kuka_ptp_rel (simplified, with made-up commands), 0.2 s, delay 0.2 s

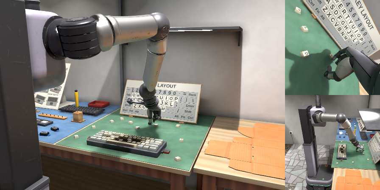R joints 104 28 20 93 23 25 -53, 540 -186 28, -1 0 -100, 100 -1 -1, 13, tips 14 21 90, 14 57 92, 5 37 62, -8 34 56. Torso joints 808. Base. Camera -497 -587 421, 89 39 -22, 40 -92 -1

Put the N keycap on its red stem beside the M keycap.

PTP_REL {A1 -0.85, A2 -1.08, A3 -0.49, A4 -2.18, A5 0.92, A6 -1.27, A7 0.00}
GRIP(12.7)
